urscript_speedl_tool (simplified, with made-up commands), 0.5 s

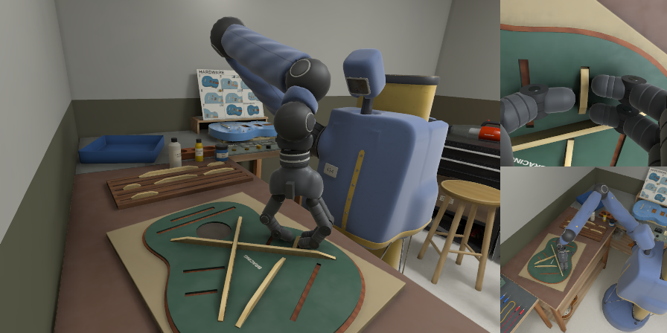R 115 353 524, 11 99 -5, 92 -12 -38, 14, tips 0 -20 158, 15 17 160, -15 17 160. Base. Camera 377, 1 33 94, 100 -3 0

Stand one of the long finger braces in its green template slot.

speedl(in_tool([0.028, -0.023, -0.055, 0.00, -0.01, 0.05]), a=5)
rq_move(232)
set_thumb([0.000, 0.002, 0.002])
set_index([0.000, 0.000, 0.000])
set_middle([0.000, 0.000, 0.000])
set_base([0.000, 0.000, 0.000])
